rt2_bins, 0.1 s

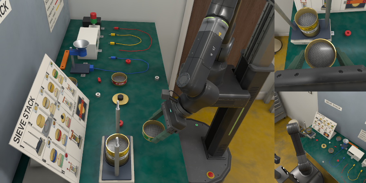R 370 391 946, 60 4 -80, 7 -100 1, 78. Base. Camera 485 902 1602, -7 -73 -68, -100 3 6

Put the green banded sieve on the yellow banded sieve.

0 141 137 138 129 129 126 97 128 128 128
